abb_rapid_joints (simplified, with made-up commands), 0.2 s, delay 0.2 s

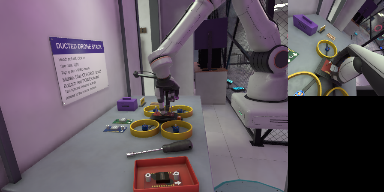R joints -24 25 111 -59 79 116, 533 71 924, 1 -1 -100, -3 -100 0, 28, tips 21 42 177, 34 90 178, 9 92 178, -14 61 79, -31 59 72. Torso joints 562. Base. Camera 383 887 1215, 28 -93 -25, -96 -27 -8
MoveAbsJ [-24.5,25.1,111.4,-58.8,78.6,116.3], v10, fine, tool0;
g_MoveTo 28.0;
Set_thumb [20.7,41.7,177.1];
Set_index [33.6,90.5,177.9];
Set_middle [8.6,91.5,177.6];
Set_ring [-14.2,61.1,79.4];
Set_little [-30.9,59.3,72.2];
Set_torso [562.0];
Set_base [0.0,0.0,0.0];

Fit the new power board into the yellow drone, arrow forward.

MoveAbsJ [-24.5,25.5,111.5,-58.7,78.0,116.9], v10, fine, tool0;
g_MoveTo 13.1;
Set_thumb [23.7,53.7,174.1];
Set_index [32.6,85.5,176.9];
Set_middle [8.6,87.5,176.6];
Set_ring [-14.4,61.5,79.0];
Set_little [-30.3,59.2,72.3];
Set_base [0.1,-0.2,0.0];
